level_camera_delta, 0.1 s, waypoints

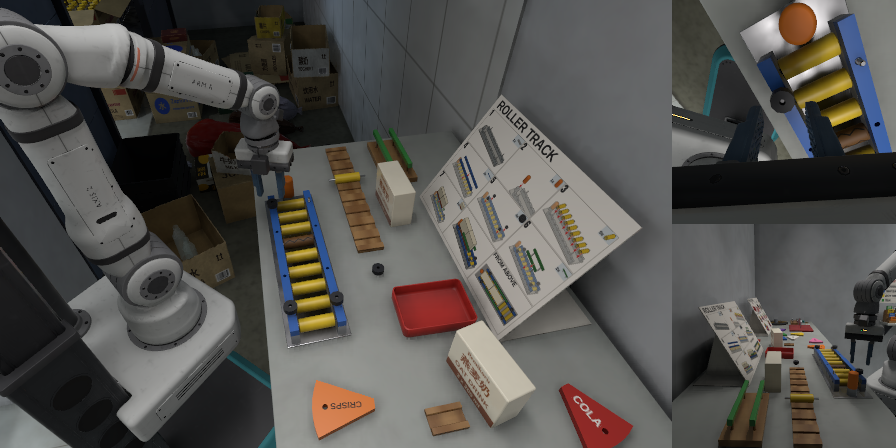R -152 586 720, 1 100 0, 99 -1 -15, 38. Base. Camera 683, -1 69 72, 100 1 0

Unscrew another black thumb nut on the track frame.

R499501500501502500500 B500500500
